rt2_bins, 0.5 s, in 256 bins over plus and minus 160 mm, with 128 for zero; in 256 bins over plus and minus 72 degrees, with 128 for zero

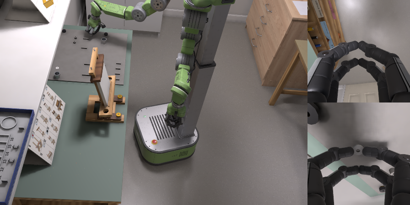R 470 -514 36, 14 -16 -98, 74 67 0, 12, tips 19 -15 131, 18 14 131, -18 6 130, -18 -6 130. L 240 501 207, 0 0 -100, -88 47 0, 0, tips 19 5 146, 18 -8 146, -18 -7 146, -18 6 146. Base. Camera 787 1432 1579, -27 -60 -76, -95 30 10

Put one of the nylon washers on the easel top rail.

0 142 192 193 128 128 128 255 128 128 128 128 127 128 128 128 128 128 128 128 128 128 128 128 128 128 255 128 128 128 128 128 128 128 128 128 128 128 128 128 128 128
